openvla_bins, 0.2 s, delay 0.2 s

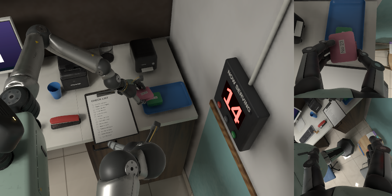R -32 160 859, -14 13 98, 92 40 8, 126, tips 0 -75 145, 23 74 147, 0 74 147, -23 74 147. L -28 -18 1536, 54 25 80, 28 85 -45, 67, tips 0 43 145, 23 -28 145, 0 -42 147, -23 -37 147. Camera 1328, 0 -59 -81

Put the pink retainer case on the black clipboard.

128 128 128 128 128 128 255 128 128 128 128 128 128 128 128 128 128 128 128 92 140 125 128 120 116 106 128 128 128 128 128 128 128 128 128 128 128 128
